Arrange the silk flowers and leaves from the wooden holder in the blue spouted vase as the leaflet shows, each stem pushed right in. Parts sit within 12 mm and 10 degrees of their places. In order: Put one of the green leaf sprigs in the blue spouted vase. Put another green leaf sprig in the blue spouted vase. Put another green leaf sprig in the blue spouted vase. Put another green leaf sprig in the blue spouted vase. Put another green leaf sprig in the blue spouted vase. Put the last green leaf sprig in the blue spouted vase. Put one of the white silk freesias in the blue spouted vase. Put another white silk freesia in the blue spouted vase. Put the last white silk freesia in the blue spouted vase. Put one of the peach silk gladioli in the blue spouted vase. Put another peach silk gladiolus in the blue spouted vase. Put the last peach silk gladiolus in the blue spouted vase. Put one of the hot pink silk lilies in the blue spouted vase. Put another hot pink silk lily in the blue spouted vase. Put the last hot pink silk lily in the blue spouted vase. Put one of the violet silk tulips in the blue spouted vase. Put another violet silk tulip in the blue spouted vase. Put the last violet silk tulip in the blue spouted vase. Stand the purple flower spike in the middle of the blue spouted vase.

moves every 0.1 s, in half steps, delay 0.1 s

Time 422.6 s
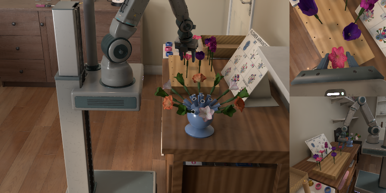C527 R560688722515594531590500456052e514561670

R501500498500500500490
R501500498500500500490
R500500500500500500490
R500500500500500500490
R500500500500500500490
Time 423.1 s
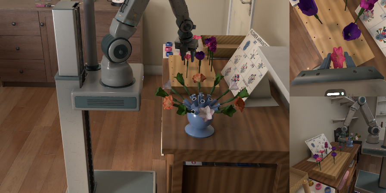C527 R560688722515594531590500456041e514561670

R498500499500500500490
R498488499500500500490
R500466500500500500490
R501446498500500500490
R502438496500500500490
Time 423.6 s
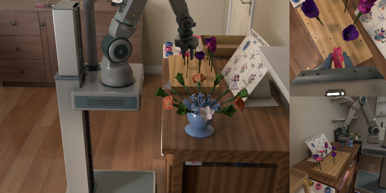C527 R560683722515594531590500456033e511559669

R504436480498500504490
R510436452497502507490
R514438428494504513500
R516444413490508522500
R516450409487512529500
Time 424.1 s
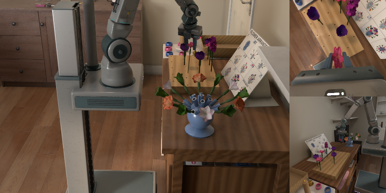C527 R562667711509596528589505454031e499553662

R518452405484516532500
R516450404482520531500
R516448404482520531500
R515448406481520529500e518504499
R516446404478520525500
